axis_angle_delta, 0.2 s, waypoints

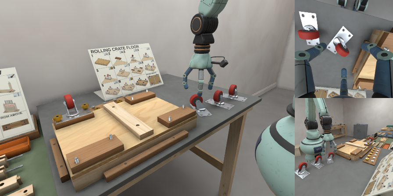R 345 -35 108, 0 2 -100, 31 95 1, 98, tips 0 -57 147, 49 28 146, -49 29 147. Base. Camera -70 522 352, 76 -53 -39, -59 -81 -5

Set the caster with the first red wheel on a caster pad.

position: 0.2 -1.2 -0.7; rotation: -0.11 -0.08 0.99 5.1; gripper: 9.8; thumb: 0.0 0.0 0.0; middle: 0.0 0.0 0.0
base: 0.0 0.0 0.0
